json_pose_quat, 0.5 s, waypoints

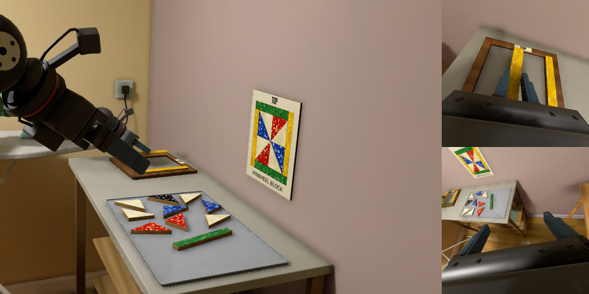R 466 -567 372, 74 32 -60, 31 -94 -12, 110. L 859 520 67, 81 7 -58, 8 -100 1, 23. Base. Camera 311 -1188 540, 44 87 -24, 90 -44 7
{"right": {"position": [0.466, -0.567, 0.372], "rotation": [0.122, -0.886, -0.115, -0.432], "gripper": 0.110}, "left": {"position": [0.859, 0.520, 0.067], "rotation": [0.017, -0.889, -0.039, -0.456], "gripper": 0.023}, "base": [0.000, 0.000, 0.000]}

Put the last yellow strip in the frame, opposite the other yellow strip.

{"left": {"position": [0.864, 0.591, 0.052], "rotation": [0.020, -0.889, -0.040, -0.456], "gripper": 0.014}, "base": [0.000, -0.001, 0.000]}
